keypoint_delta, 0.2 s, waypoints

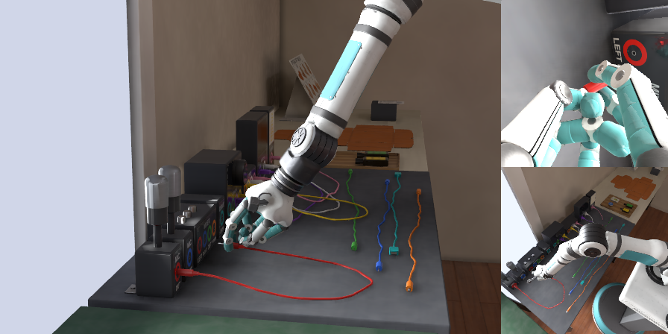R -23 481 1465, -56 82 9, -11 -18 98, 18, tips 0 14 126, 19 -6 149, 11 15 147, 15 -11 104, 22 8 81. Base. Camera 519, 0 21 98, 100 0 0

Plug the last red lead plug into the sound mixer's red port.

R486502491503502497505500512t500514475i494512495m501486495r498494490l498499513 B500500500
